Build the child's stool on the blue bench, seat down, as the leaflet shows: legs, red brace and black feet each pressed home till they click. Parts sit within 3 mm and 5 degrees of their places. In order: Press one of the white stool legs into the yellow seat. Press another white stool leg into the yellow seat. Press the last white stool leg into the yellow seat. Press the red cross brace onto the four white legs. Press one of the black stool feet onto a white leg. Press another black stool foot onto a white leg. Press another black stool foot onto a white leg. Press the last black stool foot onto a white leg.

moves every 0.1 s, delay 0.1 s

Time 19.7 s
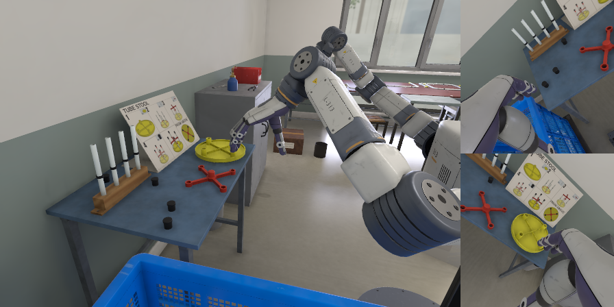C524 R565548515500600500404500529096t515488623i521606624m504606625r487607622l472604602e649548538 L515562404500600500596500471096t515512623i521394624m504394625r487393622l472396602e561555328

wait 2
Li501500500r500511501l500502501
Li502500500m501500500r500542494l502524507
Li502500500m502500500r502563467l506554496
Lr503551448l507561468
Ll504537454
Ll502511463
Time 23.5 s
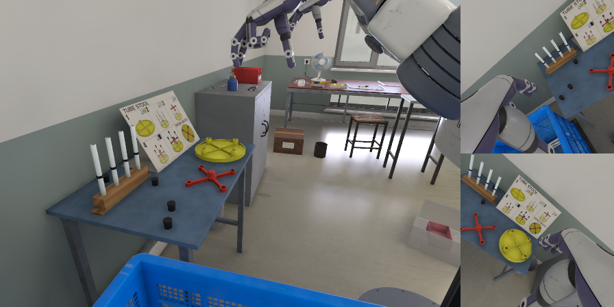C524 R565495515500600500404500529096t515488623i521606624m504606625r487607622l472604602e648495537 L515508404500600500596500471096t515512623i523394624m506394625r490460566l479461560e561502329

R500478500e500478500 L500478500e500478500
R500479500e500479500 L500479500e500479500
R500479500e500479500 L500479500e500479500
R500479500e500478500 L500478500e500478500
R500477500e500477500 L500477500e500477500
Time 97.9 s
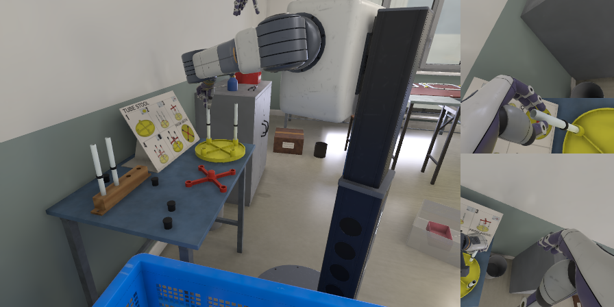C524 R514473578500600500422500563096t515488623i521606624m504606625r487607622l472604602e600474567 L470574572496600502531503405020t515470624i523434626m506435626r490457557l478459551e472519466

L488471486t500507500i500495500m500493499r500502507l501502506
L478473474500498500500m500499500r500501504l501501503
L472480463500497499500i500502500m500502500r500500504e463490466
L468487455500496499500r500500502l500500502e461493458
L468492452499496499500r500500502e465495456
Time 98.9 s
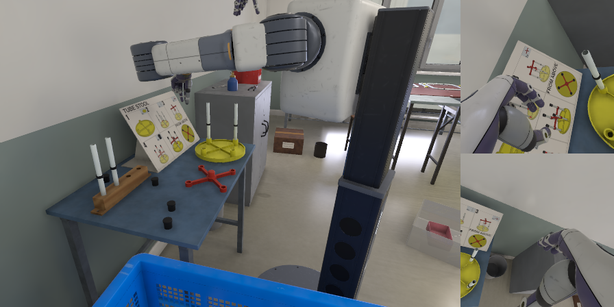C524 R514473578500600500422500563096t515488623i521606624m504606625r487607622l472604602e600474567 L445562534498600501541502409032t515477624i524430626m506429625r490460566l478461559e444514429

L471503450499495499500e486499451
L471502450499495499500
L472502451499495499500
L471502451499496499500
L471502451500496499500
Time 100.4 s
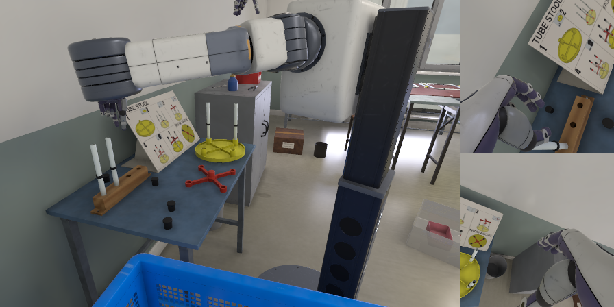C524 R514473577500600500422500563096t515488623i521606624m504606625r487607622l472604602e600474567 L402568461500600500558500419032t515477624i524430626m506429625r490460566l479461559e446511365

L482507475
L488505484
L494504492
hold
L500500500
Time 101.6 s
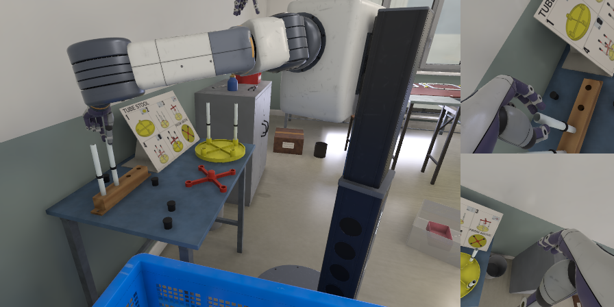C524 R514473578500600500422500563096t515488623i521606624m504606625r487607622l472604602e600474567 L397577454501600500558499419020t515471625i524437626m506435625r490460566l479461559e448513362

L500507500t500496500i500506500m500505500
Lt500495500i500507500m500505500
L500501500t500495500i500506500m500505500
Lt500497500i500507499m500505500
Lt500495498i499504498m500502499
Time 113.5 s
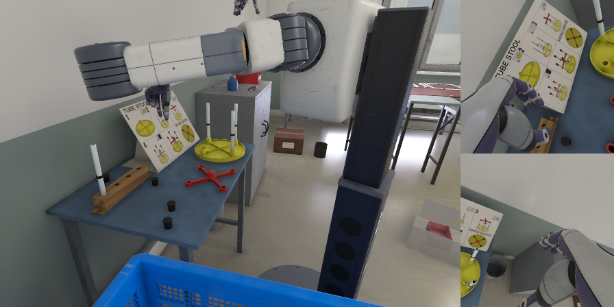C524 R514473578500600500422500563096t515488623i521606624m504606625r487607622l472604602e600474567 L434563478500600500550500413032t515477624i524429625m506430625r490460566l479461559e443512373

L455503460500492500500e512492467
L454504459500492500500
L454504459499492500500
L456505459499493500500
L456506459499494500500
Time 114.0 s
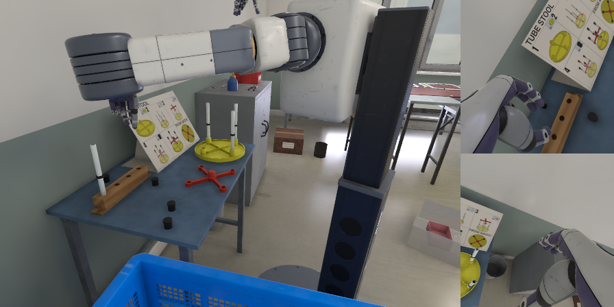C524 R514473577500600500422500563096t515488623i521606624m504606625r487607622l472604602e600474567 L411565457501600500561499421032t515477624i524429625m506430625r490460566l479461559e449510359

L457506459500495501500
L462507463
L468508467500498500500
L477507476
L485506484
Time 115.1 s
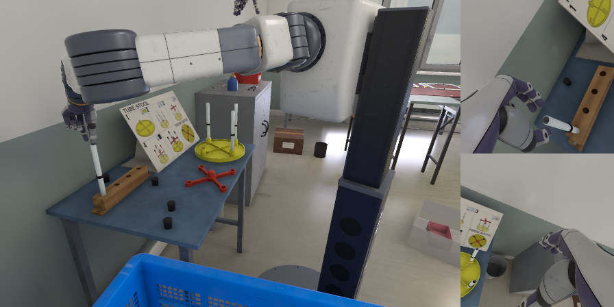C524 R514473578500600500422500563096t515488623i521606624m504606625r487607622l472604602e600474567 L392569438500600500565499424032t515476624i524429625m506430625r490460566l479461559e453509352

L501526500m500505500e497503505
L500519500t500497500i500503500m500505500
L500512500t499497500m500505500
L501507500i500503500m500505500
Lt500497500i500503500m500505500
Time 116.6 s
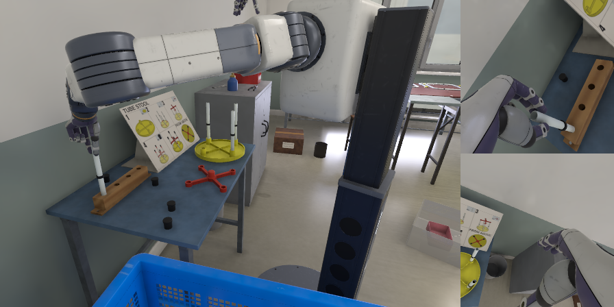C524 R514473578500600500422500563096t515488623i521606624m504606625r487607622l472604602e600474567 L392577438501600500565499424012t515470624i524444626m507442626r490460566l479461559e452510353

L500468500t501485496i499504498m499507497r500500498l500500498
L500471500t502478493i498506497m499511495r500500497l501500497
L500478501t502479492i498508496
L500489500i498509496m499513494r500500497l501499497
Lt501481493r500500497
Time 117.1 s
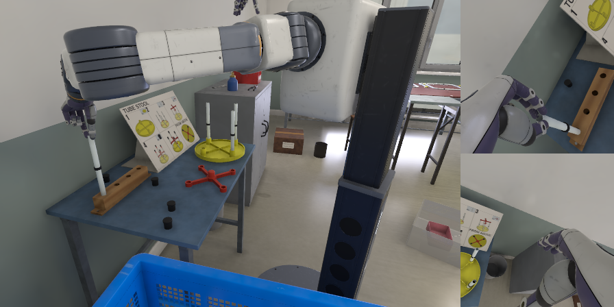C524 R514473577500600500422500563096t515488623i521606624m504606625r487607622l472604602e600474567 L392564438500600500565500424007t516466624i523445625m506443625r490460563l479461557e453507352

Ll500500498
Lt500481493r500500497l500500498
L501499501
L505495507i498508497r500499497l500499498
L511490515500501500500
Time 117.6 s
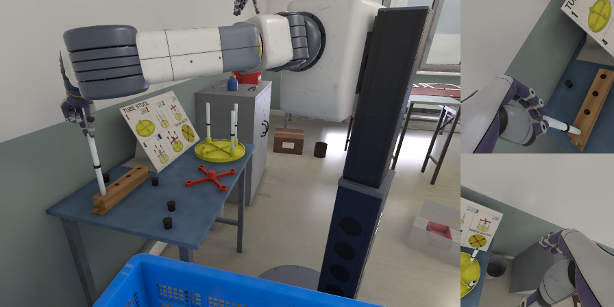C524 R514473577500600500422500563096t515488623i521606624m504606625r487607622l472604602e600474567 L393564438501600500565499424006t516466624i523446624m505443625r490460559l479460553e453507352

L518485525500502500500
L524484532500503500500t499481493i499508497r499499499l500499498
L528484539500504500500
L531487543500505500500e487498522
L533492545500505500500t499481493r500499499
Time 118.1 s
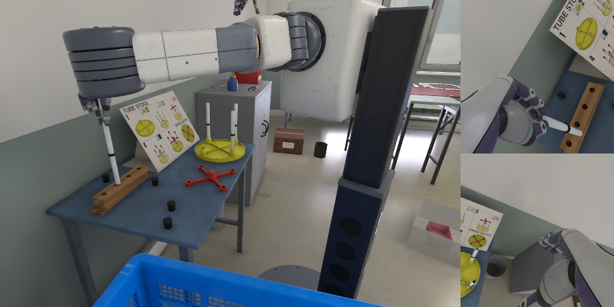C524 R514473577500600500422500563096t515488623i521606624m504606625r487607622l472604602e600474567 L403557453500600500562500421006t516466624i524446624m505443625r490459557l478458551e449507359

L533496545500506500500
L534500546500507500500
L534502546500507500500
L533503545500507500500
L534504545500508500500e489503538
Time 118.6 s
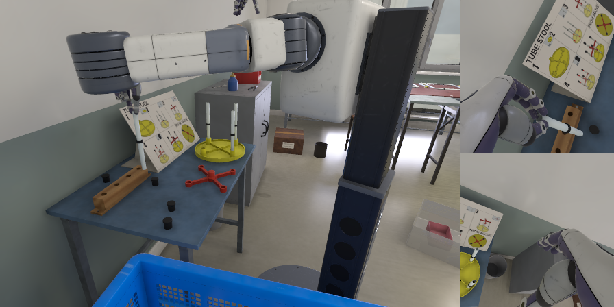C524 R514473577500600500422500563096t515488623i521606624m504606625r487607622l472604602e600474567 L420556475500600499553500415006t516466624i524446624m505443626r490458556l478458551e442510374

L534503545500508500500e490501541
L534503545500508500500
L534503546500507500500
L533503545500507500500t498481493i498506498m500513493r500499499
L533503546501507500500
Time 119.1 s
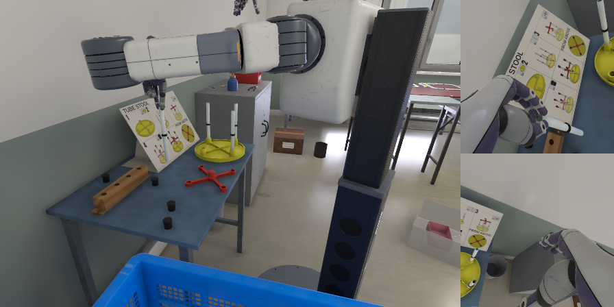C524 R514473578500600500422500563096t515488623i521606624m504606625r487607622l472604602e600474567 L436558498500600499541499409006t516466624i524446624m505443626r490458556l478458551e439512395

L533503545501507500500e502504547
L533504545500506500500e504502547
L534504545500506500500e507502549
L534504545500505500500e510503549
L533504545501505500500e512503546
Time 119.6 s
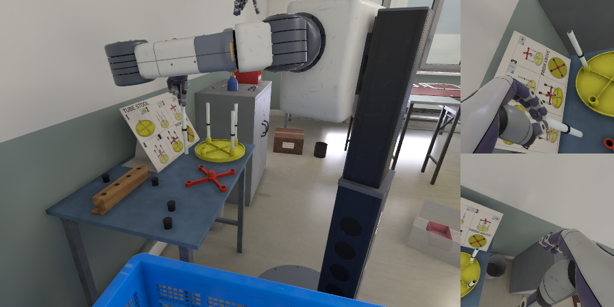C524 R514473577500600500422500563096t515488623i521606624m504606625r487607622l472604602e600474567 L453560520500600499531499405006t515466624i523446625m506443626r490457556l478458550e441513419

L530505540
L525505534
L519503524
L512502516
L506501508
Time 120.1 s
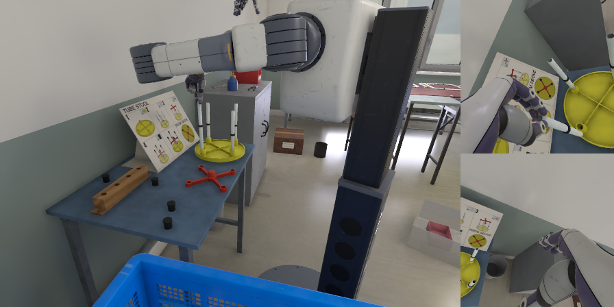C524 R514473578500600500422500563096t515488623i521606624m504606625r487607622l472604602e600474567 L465562537500600499527499404006t515466624i523446625m506443626r490457556l478458550e447515435

L502500503500501500500
L500500500
hold
Lt497481493
L500500501
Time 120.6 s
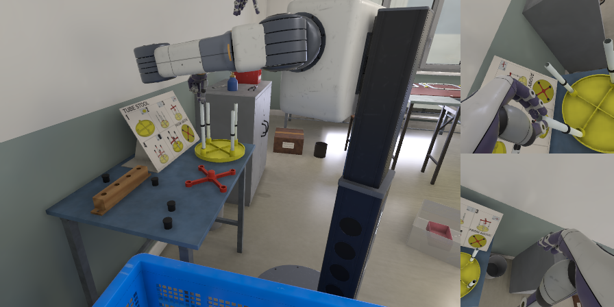C524 R514473577500600500422500563096t515488623i521606624m504606625r487607622l472604602e600474567 L466562539500600499527499404006t515466624i523446625m506443626r490457556l478458550e447515436

L499500503
L498500505
L498500506
L498500506
hold
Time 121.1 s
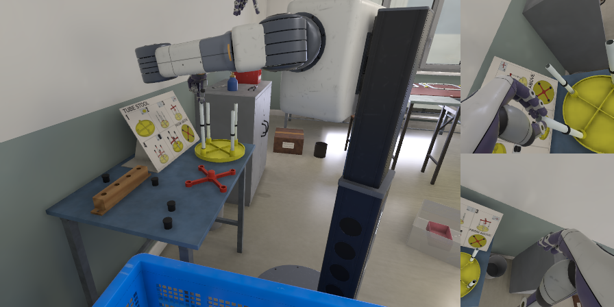C524 R514473578500600500422500563096t515488623i521606624m504606625r487607622l472604602e600474567 L466562541500600499526499404006t513466624i523447625m506442626r490457556l478458550e448515438

L499501501t501481493i499505498m499515492
L500503500
L500505500
L500506500
L500507500
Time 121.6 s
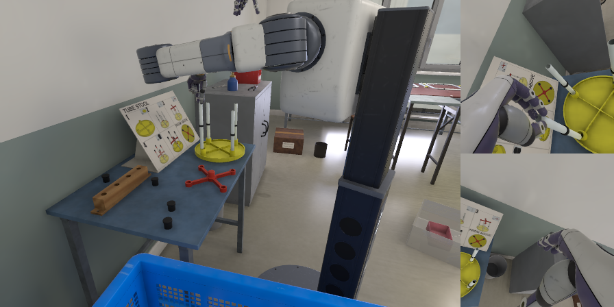C524 R514473577500600500422500563096t515488623i521606624m504606625r487607622l472604602e600474567 L465564541500600499527499404005t513465624i523447624m504443625r490457556l478458550e449516438

L500508499
L501509497m502516492
L500511496
L500513496m500514493
L499515496i499504498m495512494
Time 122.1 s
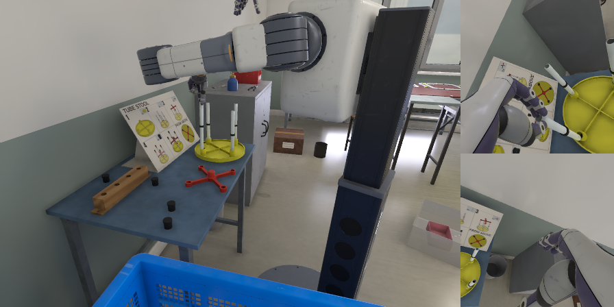C524 R515473577500600500422500563096t515488623i521606624m504606625r487607622l472604602e600474567 L466564541500600500526500404007t513467624i524447624m510443625r490457556l478458550e448517437

L499516495
L499518495t505479493i498507497m498511496
L499514497e499502497
L499512498
L499512498t502480493m499513494
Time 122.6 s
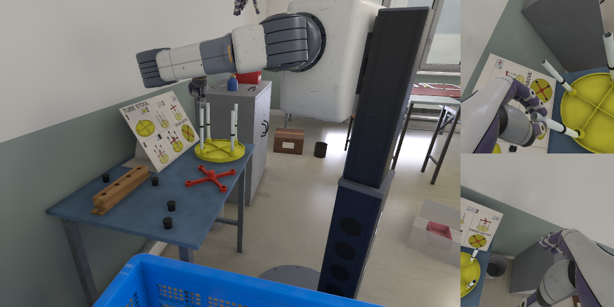C524 R514473577500600500422500563096t515488623i521606624m504606625r487607622l472604602e600474567 L466568540500600500526500404006t514466624i523448624m506442625r490457556l478458550e448518436

L499514499
L498516499
L498518499t503480493m500512496
L498501501500500500500
hold
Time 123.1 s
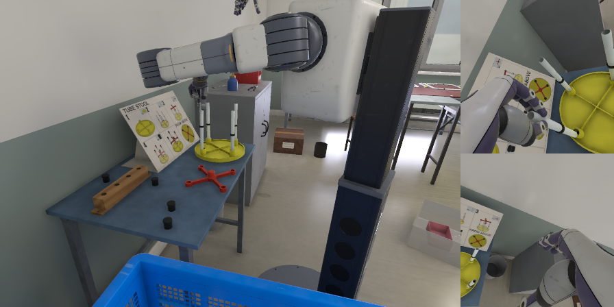C524 R515473577500600500422500563096t515488623i521606624m504606625r487607622l472604602e600474567 L466571539500600500526500404002t517464623i522451623m506442626r490457556l478458550e448519436

Lt498483493i500502499m499515492
hold
hold
hold
L500495501t497484494i500501500m497517491
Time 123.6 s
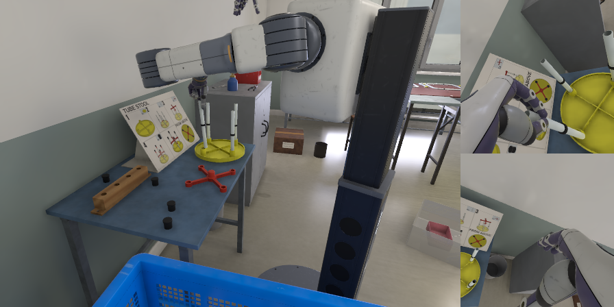C524 R515473577500600500422500563096t515488623i521606624m504606625r487607622l472604602e600474567 L466568540500600501526501404002t517463623i523451623m508441627r490457556l478458550e448518436

L500491501
L500485500
L500483499t496485495i499503499m501516492
L500485500
L500490500
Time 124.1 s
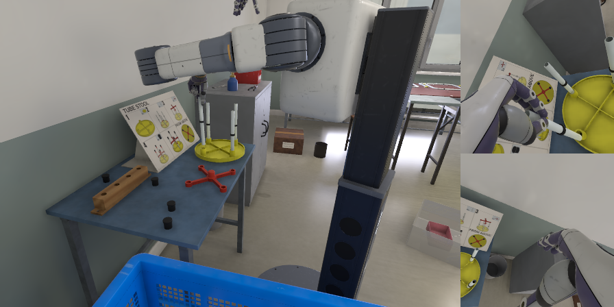C524 R514473577500600500422500563096t515488623i521606624m504606625r487607622l472604602e600474567 L466563540500600501526501404002t517463624i523452623m507442626r490457556l478458550e448515436

hold
L500498500t497482493i500500499
hold
Lt499482493i500499500m495516491
hold
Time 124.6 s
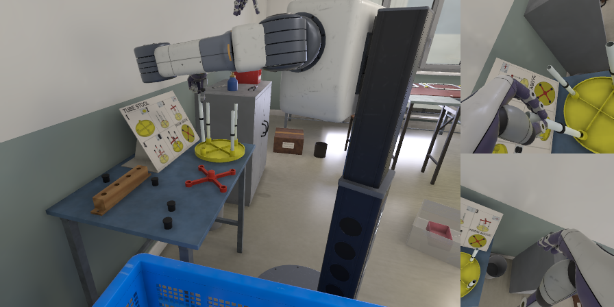C524 R514473578500600500422500563096t515488623i521606624m504606625r487607622l472604602e600474567 L466561540500600501526501404003t514465624i522453622m510441626r490457556l478458550e448515436

L501503500500501500500i499501500
L502509499501504501500
L502513498501506502500
L502514498502506502500t497485494
L502509499
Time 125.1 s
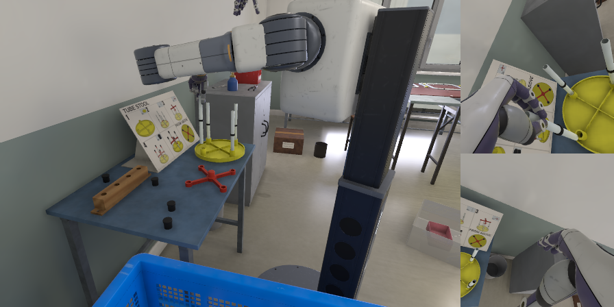C524 R514473578500600500422500563096t515488623i521606624m504606625r487607622l472604602e600474567 L467565540498600502521502402001t516463623i522452622m503442626r490457556l478458550e447517435

hold
L501501500
hold
L500500500t496485494m503516491
hold
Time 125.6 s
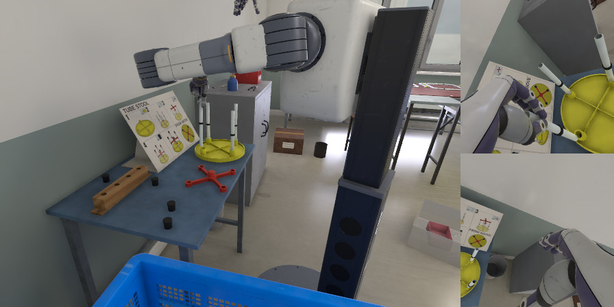C524 R514473578500600500422500563096t515488623i521606624m504606625r487607622l472604602e600474567 L467567539497600503519503402001t516463623i522452622m503442626r490457556l478458550e447518435

L501501501
L502503502
L503505503
L503505503t502483494m495516492e502499505
L503505503
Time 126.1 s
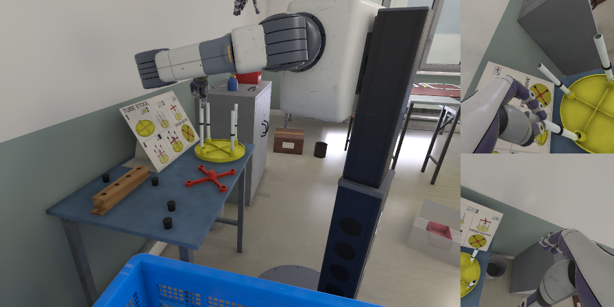C524 R514473578500600500422500563096t515488623i521606624m504606625r487607622l472604602e600474567 L468568540498600503519503402002t511465623i521453622m511442626r490457556l478458550e448519436

L502505503
L503505503500501500500t503483494m496517491
L502504502
L501504501
L500504500t504483494
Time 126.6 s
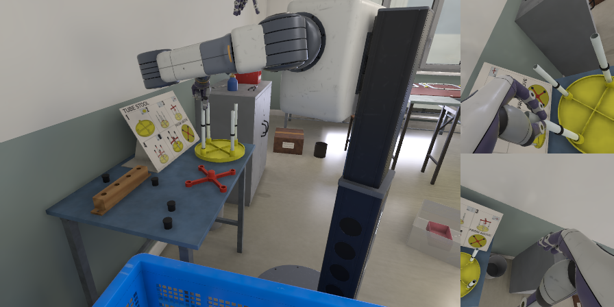C524 R514473578500600500422500563096t515488623i521606624m504606625r487607622l472604602e600474567 L469570542498600503518503402002t512465624i521453622m510442626r490457556l478458550e449519437

L500504500
L500500500m495518490
hold
hold
Lm498515492
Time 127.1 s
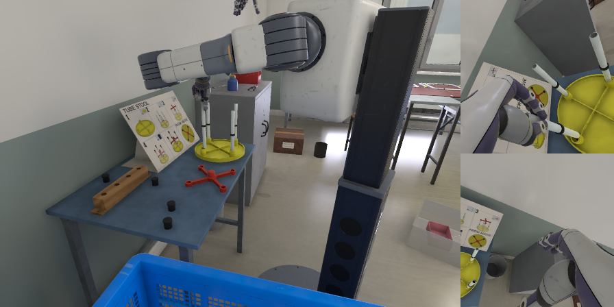C524 R514473578500600500422500563096t515488623i521606624m504606625r487607622l472604602e600474567 L469570542498600503518503402001t516465624i521453622m506444625r490457556l478458550e449520437

L500499500t500482494i500502500
hold
L500498501t498484494
L501495501t500482493i500504498m503510496
L501493500
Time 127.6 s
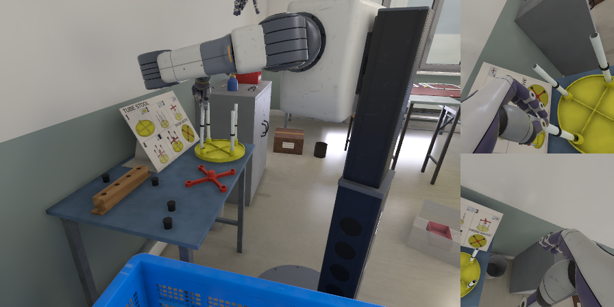C524 R514473577500600500422500563096t515488623i521606624m504606625r487607622l472604602e600474567 L469570542498600503518503402000t518462623i522452623m502446624r490457556l478458550e449519437

L500492500
hold
L500497500
hold
hold
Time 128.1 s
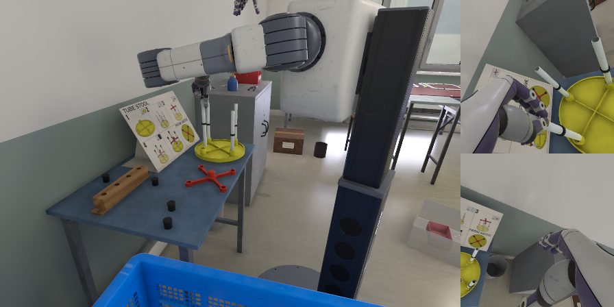C524 R514473577500600500422500563096t515488623i521606624m504606625r487607622l472604602e600474567 L469568542498600503518503402000t519462623i523452623m505444626r490457556l478458550e449518437

L500500500
Lt499482493m500513494
L498500497501501502500
L497500495501502503500
L496501494501503504500
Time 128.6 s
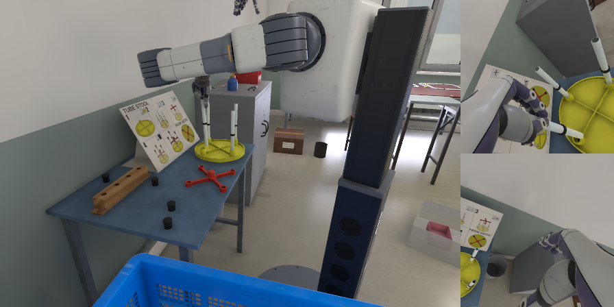C524 R514473578500600500422500563096t515488623i521606624m504606625r487607622l472604602e600474567 L469568541496600504517504402000t519462624i523452623m506444626r490457556l478458550e448518436

L496502496501503503500
L498502498t500484494i498506498
Lt501485494i498507498
L500501500m500504498
Lt501485494i498508497
